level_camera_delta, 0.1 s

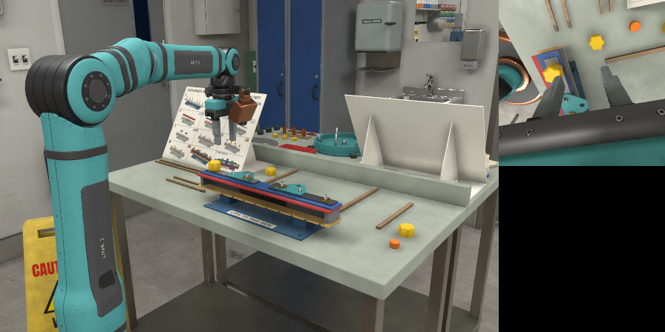R -80 308 1272, 0 100 -1, 68 1 74, 52. Base. Camera 477, -1 30 96, 100 3 0

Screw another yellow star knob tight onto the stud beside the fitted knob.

R515508523501443499500 B500500500
